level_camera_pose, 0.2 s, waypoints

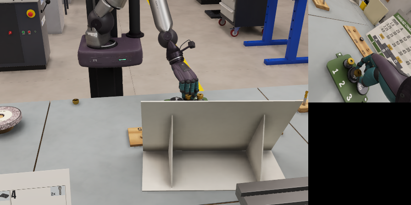R 134 640 1273, 0 100 0, 60 -1 -80, 5, tips 6 33 124, 24 61 125, 7 45 69, -10 42 62, -21 41 56. Base. Camera 699, 0 47 88, 100 0 0
R533660568500600500560499420005t500500500i500500500m500500500r500500500l500500500 B500500500

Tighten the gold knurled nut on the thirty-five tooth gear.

R534660568500600500560499420000t512513496i494487495
